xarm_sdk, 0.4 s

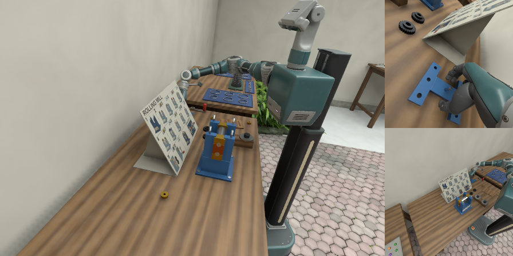R 491 -360 788, 1 -1 -100, 34 94 0, 54, tips 15 12 124, 24 81 125, 6 81 125, -10 40 66, -22 39 60. Base. Camera 564 845 1362, -11 -86 -49, -99 8 8
arm.set_servo_cartesian([491.1, -360.4, 787.5, -179.8, 0.6, 160.4])
arm.set_gripper_position(477)
arm.move_thumb(15.0, 12.2, 124.0)
arm.move_index(23.6, 80.9, 125.1)
arm.move_middle(6.4, 81.4, 125.1)
arm.move_ring(-10.0, 40.3, 66.0)
arm.move_little(-21.5, 39.0, 59.7)
base.move(0.0, 0.0, 0.0)

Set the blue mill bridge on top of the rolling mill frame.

arm.set_servo_cartesian([490.6, -359.7, 775.3, -179.9, 0.7, 160.4])
arm.move_thumb(15.1, 12.6, 124.0)
arm.move_index(23.6, 81.1, 125.1)
arm.move_ring(-10.0, 40.3, 66.2)
arm.move_little(-21.3, 39.1, 59.8)
base.move(-0.2, 0.1, 0.0)
